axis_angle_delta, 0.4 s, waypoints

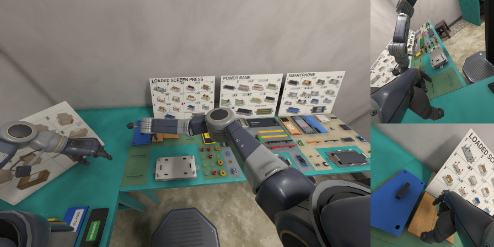R 584 127 53, 2 0 -100, 100 -10 2, 52, tips 15 1 124, 15 93 126, 7 43 74, -10 40 66, -21 39 59. L 363 341 169, 1 -1 -100, -17 99 -1, 51, tips 15 -2 124, 15 -92 126, 6 -44 74, -10 -40 66, -21 -39 59. Base. Camera 111 -4 666, 65 -6 -76, -8 -100 0

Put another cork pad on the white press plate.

right position: 0.1 0.0 0.0; rotation: -0.06 -0.27 0.96 1.6; gripper: 5.5; thumb: 0.0 -0.2 0.0; index: 0.0 0.2 0.0; middle: 0.0 0.0 0.1; ring: 0.0 0.0 0.0; little: 0.1 0.0 0.0
left position: 0.0 0.0 0.0; gripper: 5.1; thumb: 0.0 0.1 0.0; index: 0.0 0.0 0.0; middle: 0.0 0.0 0.0; ring: 0.0 0.0 0.0; little: -0.1 0.0 -0.1
base: 0.0 0.0 0.0
